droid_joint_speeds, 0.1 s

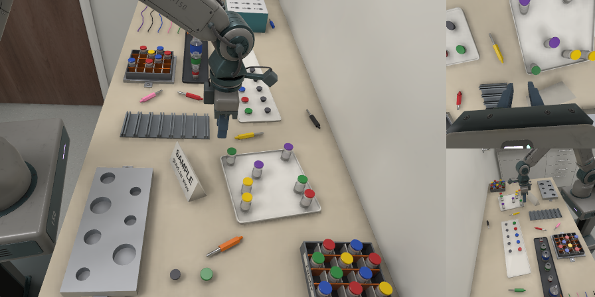R joints 0 25 5 102 -2 53 15, 555 31 88, 0 1 -100, -17 -99 -1, 30. Torso joints 477. Camera 404 -495 587, 20 66 -72, 97 -22 7

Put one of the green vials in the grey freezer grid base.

[0.17, 0.13, -0.04, -0.11, 0.01, -0.03, -0.21, 0.72, 0.000]
